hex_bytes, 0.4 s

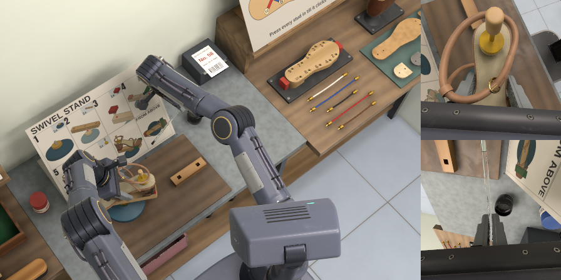R -27 1632 1004, 37 93 4, -69 25 68, 4. L -183 1664 735, 49 87 10, 20 0 -98, 50. Base. Camera 2590, 4 88 48, 100 -4 0

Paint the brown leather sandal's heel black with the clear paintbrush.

B8F74B8759C8B3C874FFF800800800800800800B2E800800800
